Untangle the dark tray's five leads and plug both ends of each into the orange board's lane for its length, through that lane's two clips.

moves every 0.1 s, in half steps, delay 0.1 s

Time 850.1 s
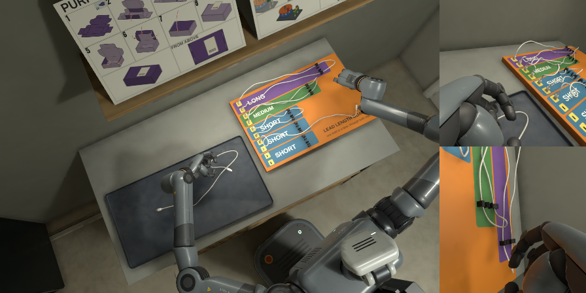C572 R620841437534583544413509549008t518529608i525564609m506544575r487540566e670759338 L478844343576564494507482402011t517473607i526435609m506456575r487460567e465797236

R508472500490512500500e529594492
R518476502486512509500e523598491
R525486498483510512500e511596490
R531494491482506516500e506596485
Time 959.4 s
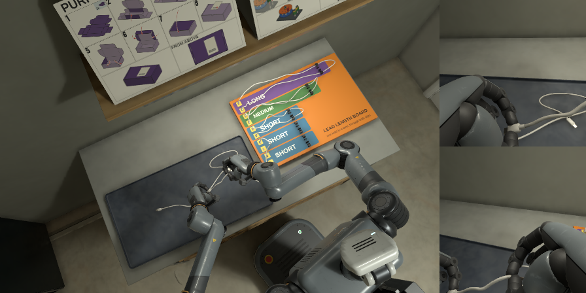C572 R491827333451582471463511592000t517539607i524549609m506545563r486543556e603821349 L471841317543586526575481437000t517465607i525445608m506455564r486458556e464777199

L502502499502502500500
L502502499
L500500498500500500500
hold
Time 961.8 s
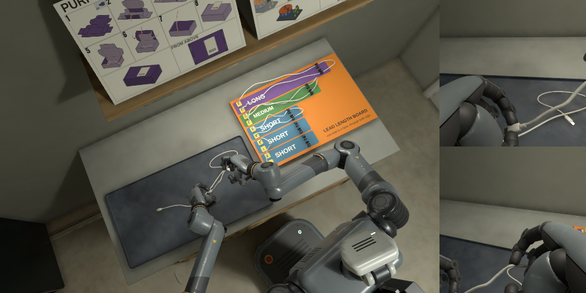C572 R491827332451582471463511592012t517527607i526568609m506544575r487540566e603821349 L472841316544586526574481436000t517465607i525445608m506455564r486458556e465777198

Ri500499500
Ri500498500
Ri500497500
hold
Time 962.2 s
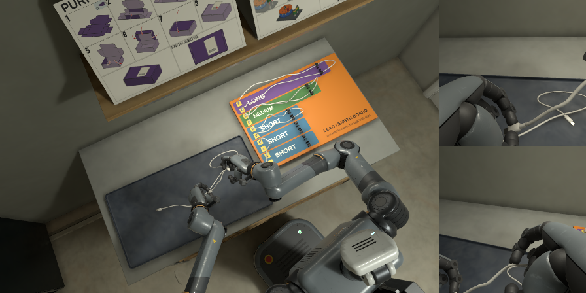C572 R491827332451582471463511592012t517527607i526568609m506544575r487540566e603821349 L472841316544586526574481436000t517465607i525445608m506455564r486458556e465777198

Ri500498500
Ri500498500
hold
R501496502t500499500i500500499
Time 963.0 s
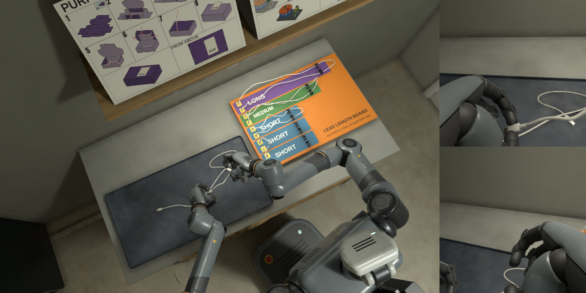C572 R493822335451582471462510592012t517526607i526566608m506544575r487540566e605819350 L472841316544586526574481436000t517465607i525445608m506455564r486458556e465777198

R493480531516476510500
R481486537523468514500
R476490540527464517500
R474490541529462517500
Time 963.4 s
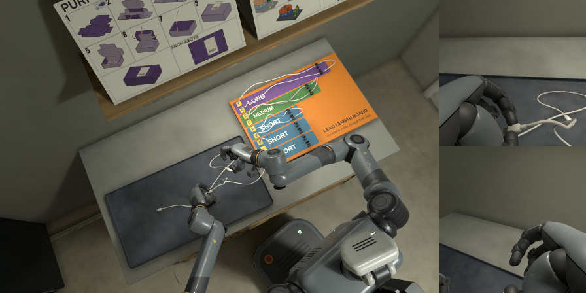C572 R492818341450582473448496585013t517526607i526567608m506544575r487540566e610816353 L472841316544586526574481436000t517465606i525445608m506455564r486458556e465777198

R475492537529462517500
R474496533527462517500 L500498502
R471502528527462517500 L494496517506504493500
R468508521526462519500e505474514 L490492535511506486500
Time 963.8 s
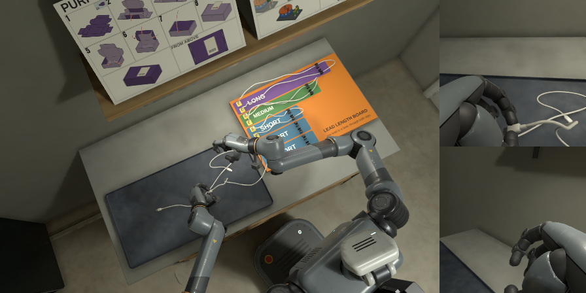C572 R485817350447581476426470560013t517526607i526567608m506544575r487540566e615813356 L472841316545585526574481435000t517465606i525445608m506455564r486458556e464777198

R462518514528462519500e493476511 L486492542512506482500
R456526504529462517500 L485492544512508482500
R454532493527464517500 L485492544512508482500
R458534488525466516500 L487492544512506482500
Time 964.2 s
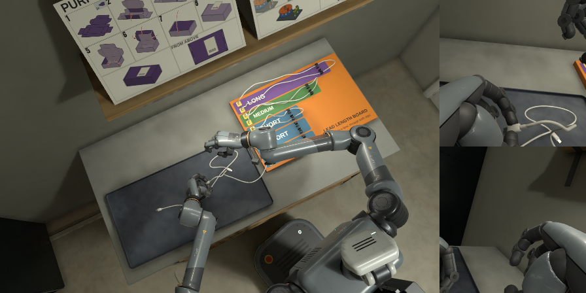C572 R476821352444579478418450529013t517526607i526567608m506544575r487540566e613807359 L470839326557576530567478429000t517465606i525445608m506455564r486458556e463779203

R466528488520472513500 L488492540512506484500
R477520494515480508500 L490490533511506486500e495510530
R488510497507490504500 L496494518e498504516
Le499500504
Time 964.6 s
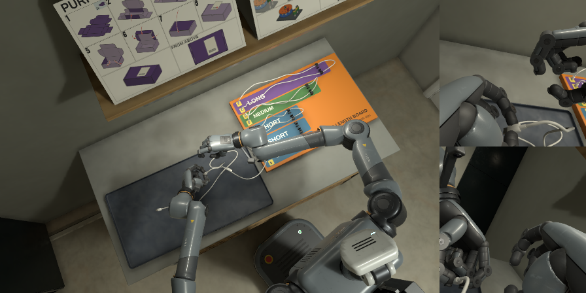C572 R469826351441578478420441506013t517526607i526567608m506544575r487540566e607799361 L468837334567566533561477424000t517465606i525445608m506455564r486458556e462782210

hold
hold
L500498502
hold
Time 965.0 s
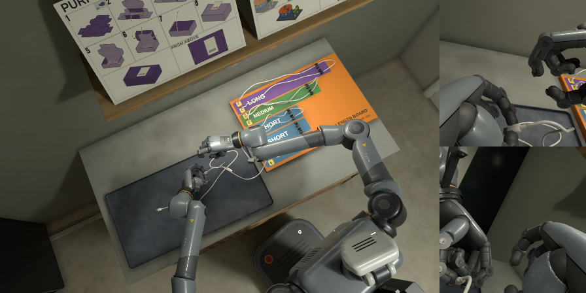C572 R469826351441578478420441506013t517526607i526567608m506544575r487540566e606798361 L468837334567566534561477424000t517465606i525445608m506455564r486458556e462782211

hold
R500500498
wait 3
R500514482494500507500t500501500i500499500
R500526465489500512500t501504499i500497499m500500498r500500499
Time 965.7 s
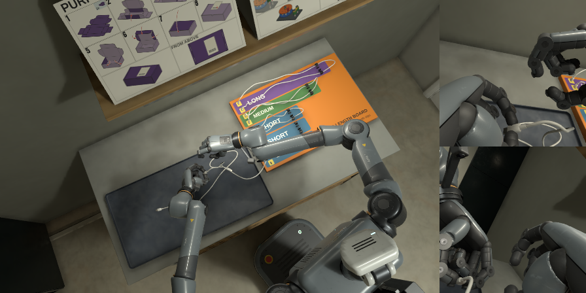C572 R469826350441578478420441506013t517526607i526567608m506544575r487540566e606799361 L468837334567566534561477424000t517465606i525445608m506455564r486458556e461782211

R503530460489502512500t500501500i500499500m500499500r500500501
R503524462491502510500t501504499i500497499m500500498r500500499
R504516464494500507500t500499501i500501501m500500501r500500501
R503508468
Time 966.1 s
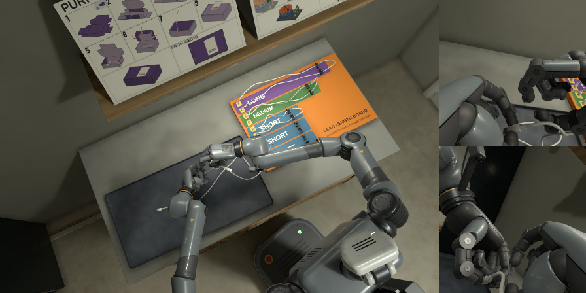C572 R469832342435571473425435511010t517528607i526565608m506544574r487540566e608815354 L468837334567566534561477424000t517465606i525445608m506455564r486458556e461782211

R502504482
Rt500499500
hold
hold
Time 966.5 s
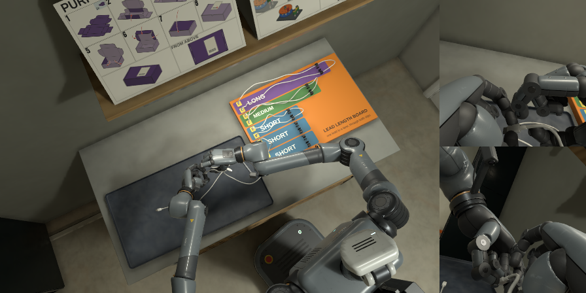C572 R470833338434570472425434511011t517527608i526565609m506544575r487540567e608819351 L468837334567566534561477424000t517465606i525445608m506455564r486458556e461782211

hold
R495504495499502504500t500501500
R491508494501504506500t501505498i500496498m500500499r500500499
R491510494501504506500t500502500i500498500m500500501r500501500
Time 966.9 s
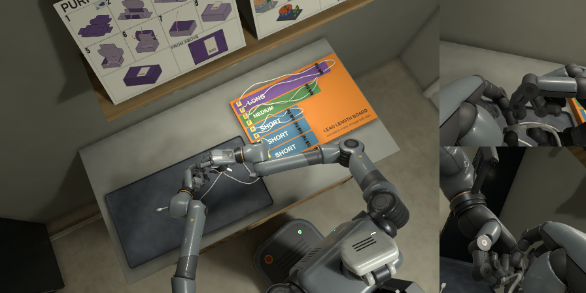C572 R469833338433569472426434512011t517527608i526566609m506544575r487540567e608821350 L468837334567566534561477424000t517465606i525445608m506455564r486458556e461782211

R493508496499504504500t500503499i500497499m500500499r500500499
R497506497500504502500t500508497i499493497m500500497r500500498
Rt500500501i500500501m500499500r500499500
Rt501503499i500496499m500500499r500500499
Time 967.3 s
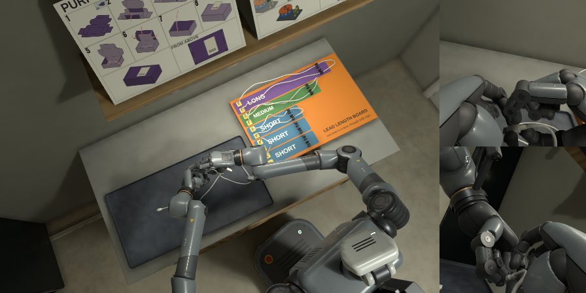C572 R468835337430567474429431514002t518534606i525560607m506544573r487540565e607826346 L468837334567566534561477424000t517465606i525445608m506455564r486458556e461782211

Rt501505498i500494498m500500497r500500497
Rt501511495i499488494m500500497r500500497
Rt501513494i499488494m500500497r500500497
Rt502513494i499490495m500500497r500500497
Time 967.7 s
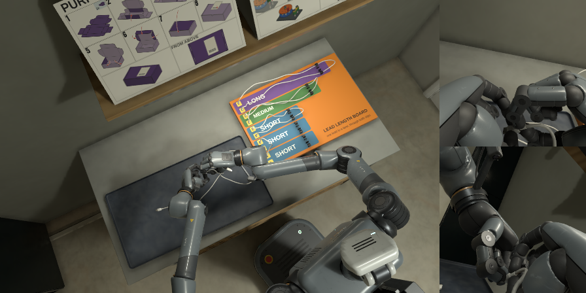C572 R468835337430567474429431514000t518536605i525555605m506544571r487540563e607827345 L468837334567566534561477424000t517464606i525445608m506455564r486458556e461782211

Rt502512495i499491496m500500497
Rt502508498i500494498m500500497r500500497
Rt502505499i500496499m500500497r500501497
Rt502508497i499494497m500500497
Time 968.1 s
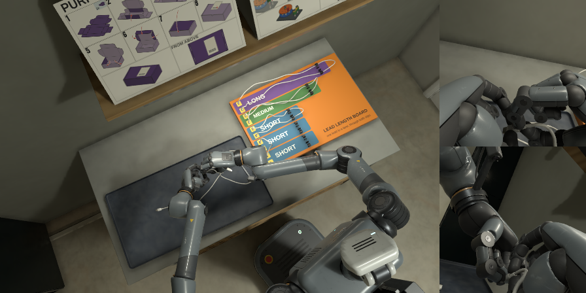C572 R468835337430567474429431514000t516537606i525554607m506544567r487540560e607827345 L468837334567566534561477424000t517464606i525444609m506455564r486458556e461782211

Rt502510496i499492496m500500497r500501498
Rt502511495i499490494m500501498r500501499 Lt504491497i499511493
Rt503513494i499488493r500501499
Rt504515493i499487492m500501499r500501499
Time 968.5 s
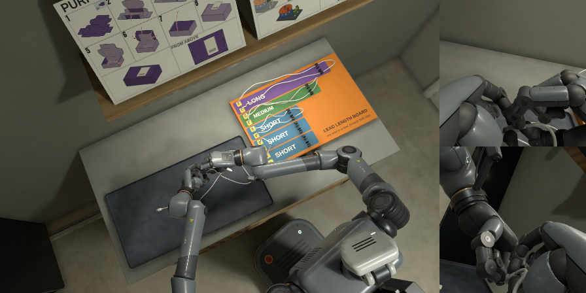C572 R468835337430567474429431514000t516537607i525554608m506544564r487542557e607827345 L467837334567566534561477424000t517464606i525444609m506455564r486458556e461782211

Rt504516492i499486491r500501499
hold
hold
hold
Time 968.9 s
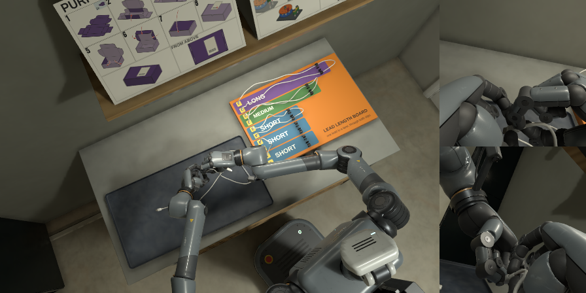C572 R468835337430567474429431514000t515538607i525554608m506545563r486543556e607827345 L467837334567566534561477424000t517464606i525445609m506455564r486458556e461782211

hold
hold
hold
hold
hold
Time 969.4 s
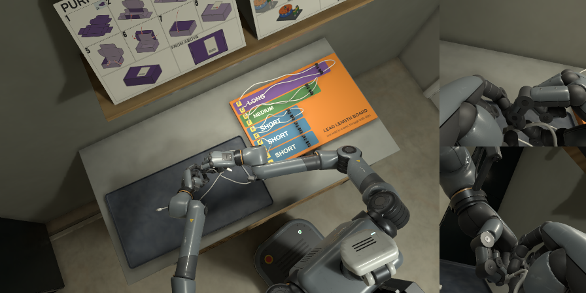C572 R468835337430567474429431514000t515538607i525554608m506545563r486543556e607827345 L467837334567566534561477424000t517464606i525445609m506455564r486458556e461782211

hold
hold
hold
hold
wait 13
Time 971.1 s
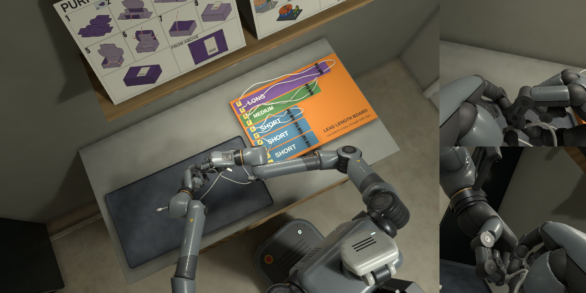C572 R468835337430567474429431514000t515538607i525554608m506545563r486543556e607827345 L467837334567566534561477424000t517464606i525445609m506455564r486458556e461782211

hold
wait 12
Lt503491497i499511492
hold
hold
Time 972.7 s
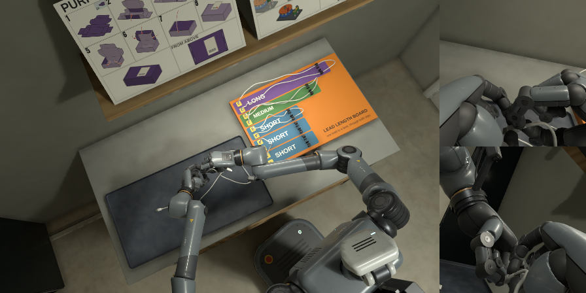C572 R468835337430567474429431514000t514538607i525553608m506545563r486543556e607827345 L467837334567566534561477424000t517465606i525445608m506455564r486458556e461782211

hold
hold
hold
hold
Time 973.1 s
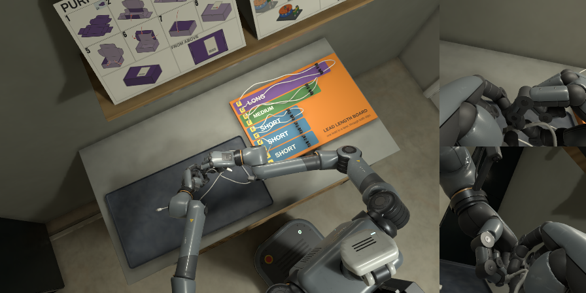C572 R468835337430567474429431514000t514538607i525553608m506545563r486543556e607827345 L468837334567566534561477424000t517465607i525445608m506455564r486458556e461782211

hold
hold
hold
hold
hold
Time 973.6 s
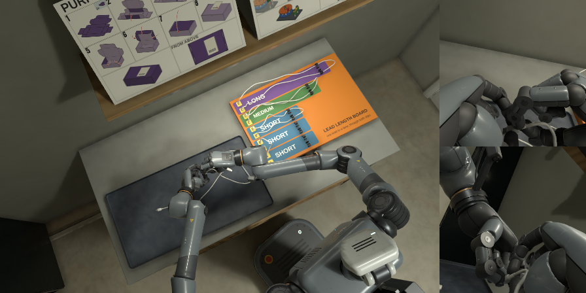C572 R468835337430567474429431514000t514538607i525553608m506545563r486543556e607827345 L468837334567566534561477424000t517465607i525445608m506455564r486458556e461782211

hold
hold
hold
hold
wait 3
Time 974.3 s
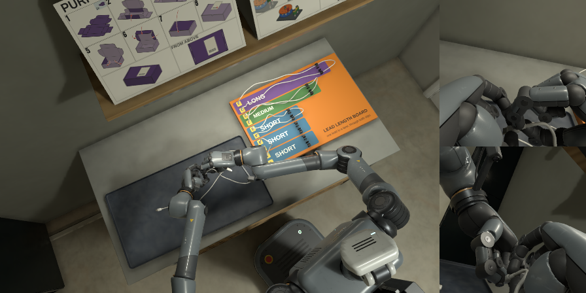C572 R468835337430567474429431514000t514538607i525553608m506545563r486543556e607827345 L468837334567566534561477424000t517465607i525445608m506455564r486458556e461782211

hold
hold
hold
hold
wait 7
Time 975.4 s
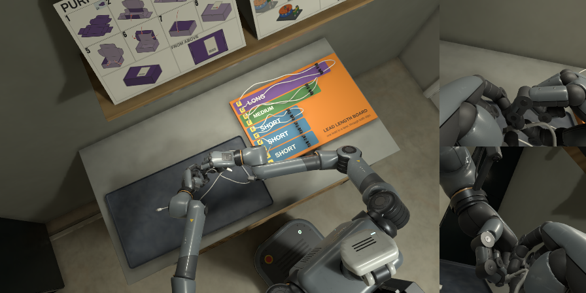C572 R468835337430567474429431514000t514538607i525553608m506545563r486543556e607827345 L468837334567566534561477424000t517465607i525445608m506455564r486458556e461782211

hold
Li499510494
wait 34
Lt503490495i499510495
hold
hold
hold
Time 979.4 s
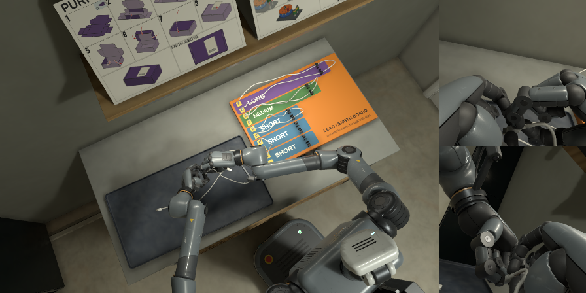C572 R468835337430567474429431514000t514538607i525553608m506545563r486543556e607827345 L468837334567566534561477424000t517465606i525445608m506455564r486458556e461782211

hold
hold
hold
hold
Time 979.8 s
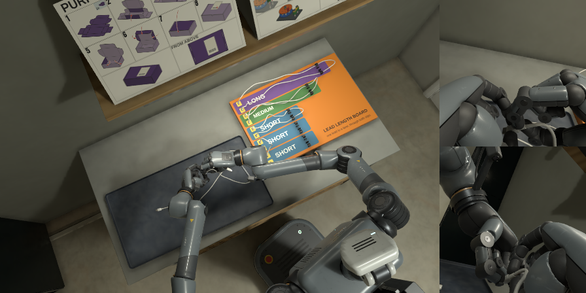C572 R468835337430567474429431514000t514538607i525553608m506545563r486543556e607827345 L468837334567566534561477424000t516464606i525445608m506455564r486458556e461782211

hold
hold
hold
hold
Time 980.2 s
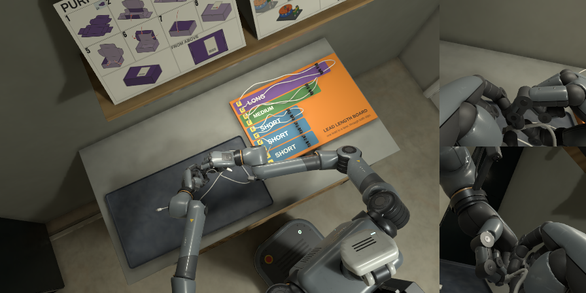C572 R468835337430567474429431514000t514538607i525553608m506545563r486543556e607827345 L468837334567566534561477424000t516464606i525445609m506455564r486458556e461782211

hold
hold
hold
hold
hold
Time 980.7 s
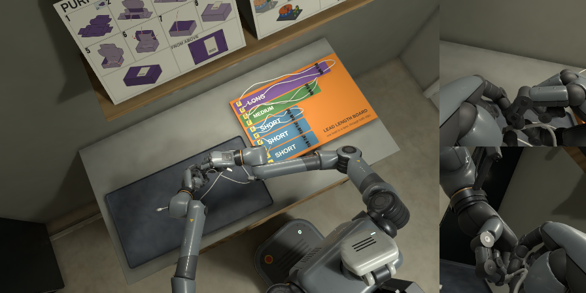C572 R468835337430567474429431514000t514538607i525553608m506545563r486543556e607827345 L468837334567566534561477424000t516464606i525445609m506455564r486458556e461782211

hold
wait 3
Lt504491497i499511493
R499500498t506517491i499485490
R497496493500498500500t505512494i499490493m500500502r500499502
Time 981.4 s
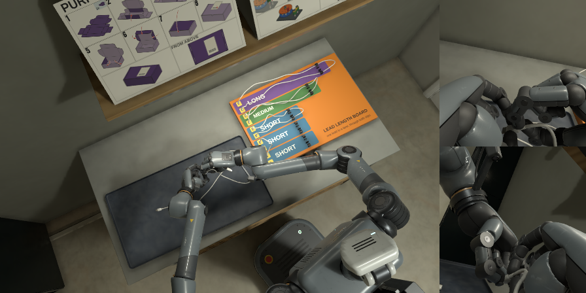C572 R468835337430567474429431514000t514538607i525553608m506545563r486543556e607827345 L468837334567566534561477424000t516464606i525445609m506455564r486458556e461782211

R497492487501498502500t504502498i500499498m500499507r500499505
R495492486501498502500t504495500i501507500m500500508r500497507
R495496488t504493501i501509501m500500506r500498507
R496496493t503494501i501509502m500500506r500500506
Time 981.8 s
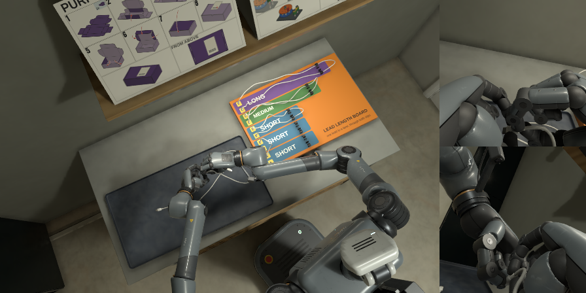C572 R468834336430567474429431513000t515536607i525554607m506544569r487541561e607827345 L467837334567566534561477424000t516465607i525446608m506455564r486458556e462782211

Rt503497500i501504501r500500504
Rt502502500i500497500
Rt501502500i499495500
Rt501501500i500495500
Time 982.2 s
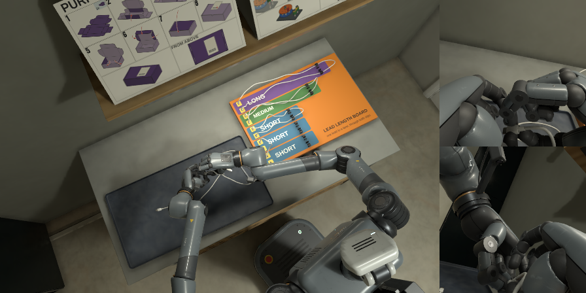C572 R467834335430567474429431512007t516530608i525562609m506544575r487540567e606827345 L468837334567566534561477424000t516465607i525446608m506455564r486458556e462782211

Ri500495500
Ri499495500
Ri499495500
Ri499495499 Lt506490496i499509495
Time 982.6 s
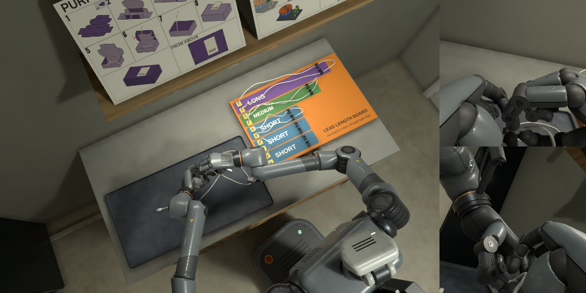C572 R467834335430567474429431512003t516530608i525555609m506544575r487540567e606827345 L468837334567566534561477424000t516465607i525446608m506455564r486458556e462782211

Ri499495499
Ri499495499
Rt502506498i500497498m500500499r500500499
Rt502512496i499493495m500500497r500500497
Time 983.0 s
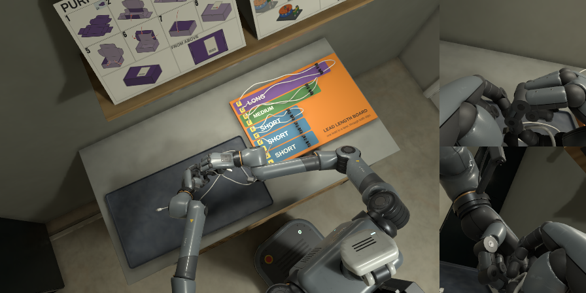C572 R467834335430567474429431512000t516530608i524549609m506544575r487540567e606827345 L468837334567566534561477424000t516465607i525446608m506455564r486458556e462782211

Rt503519492i499488490
Rt504520491i499486489m500500497r500500497
Rm500500497r500500497
Rt506520491m500500497r500500497
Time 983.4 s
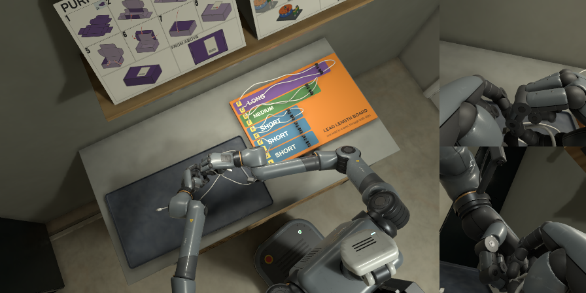C572 R467834335430567474429431512000t515532608i524548608m506544572r487540564e606827345 L467837334567566534561477424000t516465607i525445608m506455564r486458556e461782211

Rm500500497r500500497
Ri499485488m500500497r500500497
hold
Rt506520490m500500497r500501497
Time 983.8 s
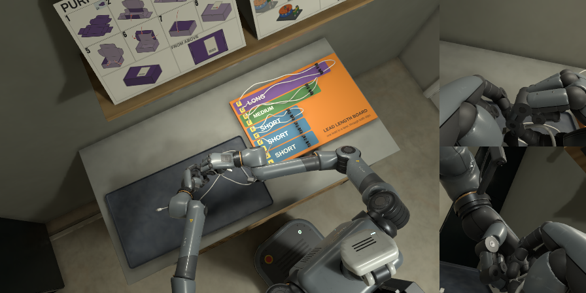C572 R467834335430567474429431512000t514533608i524548608m506544568r487540560e606827345 L467837334567566534561477424000t517465607i525445608m506455564r486458556e461782211

hold
hold
Rm500501498r500501499
hold
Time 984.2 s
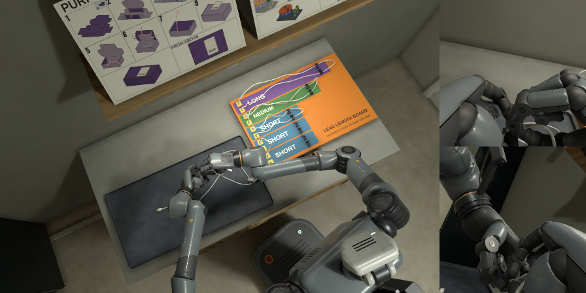C572 R467834335430567474429431512000t514533608i524548609m506544565r487541557e606827345 L467837334567566534561477424000t517465607i525445608m506455564r486458556e461782211

hold
hold
hold
hold
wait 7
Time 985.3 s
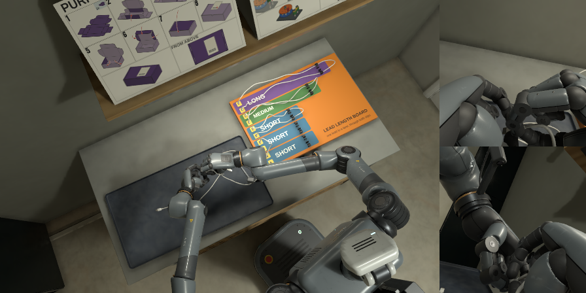C572 R467834335430567474429431512000t514533608i524548609m506545564r487542557e606827345 L467837334567566534561477424000t517465607i525445608m506455564r486458556e461782211

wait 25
R500500500
hold
hold
hold
hold
Rt506518491i499487489r500501500
Rt505509496i500498496m500499504r500499504
Rt504499499i501511500m500499508r500499505
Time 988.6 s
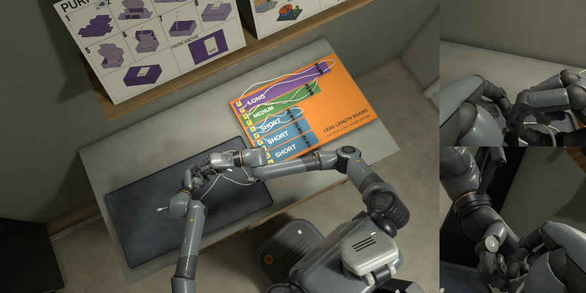C572 R467834335430567474429431512000t514533608i524548609m506545564r487542557e606827345 L467837334567566534561477424000t517465607i525445608m506455564r486458556e461782211

Rt504495500i502516501m500501508r500497507
Rt503493500i501517501m500500506r500499507
Rt503494501i501509501m500500504
Rt503496500i500502500m500499503
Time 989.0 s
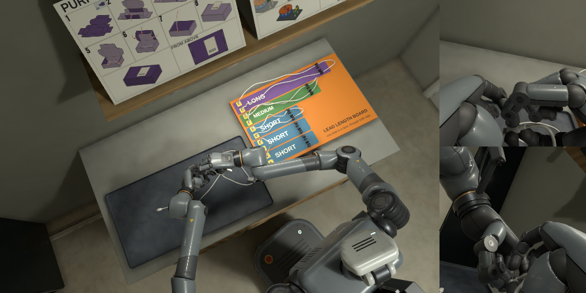C572 R467834335430567474429431512008t516529608i525563609m506545572r487540564e606827345 L468837334567566534561477424000t517465607i525445608m506455564r486458556e461782211

hold
hold
Rt502500500
hold
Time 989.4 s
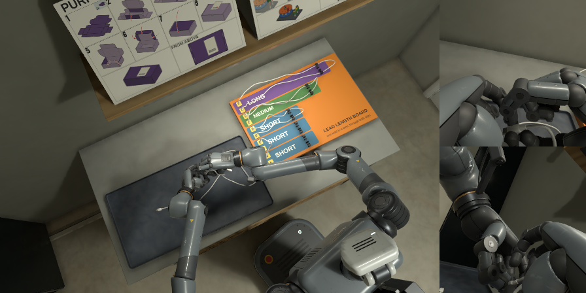C572 R467834335430567474429431512012t517525607i526565609m506544575r487540567e606827345 L468837334567566534561477424000t517465607i525445608m506455564r486458556e461782211

Rt501501500
Rt501502500
Rt500501500
R498502500t500504499i500496499m500500499r500500499
R499504504498502500500t500502500i500498500m500499500r500500501
R499506506t500503499i500498499m500500499r500500499
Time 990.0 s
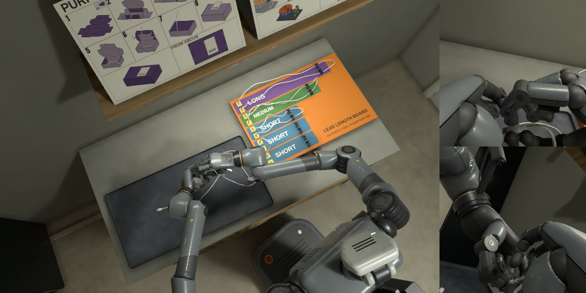C572 R467834335430567474429431512010t517527607i525563608m506544575r487540566e606826345 L468837334567566534561477424000t517465607i525445608m506455564r486458556e462782211

R499504504t501509498i500493497m500500498r500500498
R500502502t500500501i500500501m500501500r500501500
Rt501504499i500496499m500500499r500500499
R500500500t499498501i500504502m500500502r500500502
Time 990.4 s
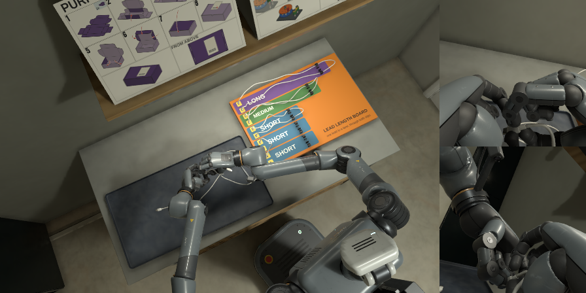C572 R467835336430567474429431513004t518531606i525559608m506544574r487541566e606827345 L468837334567566534561477424000t517465607i525445608m506455564r486458556e461782211

Rt499498502
Rr500500501
hold
hold
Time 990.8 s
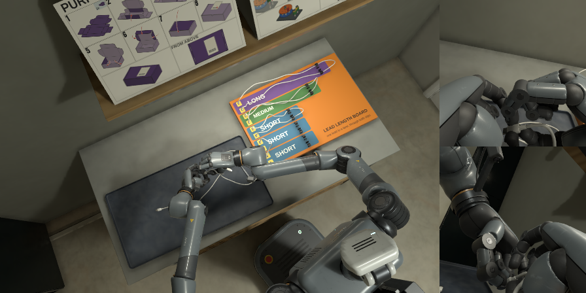C572 R467835336430567474429431513006t517531607i525562609m506544575r487540567e606827345 L468837334567566534561477424000t517465607i525445608m506455564r486458556e461782211

Rt500500501i499495500
hold
hold
Ri499495500
Rt500499500i499495500
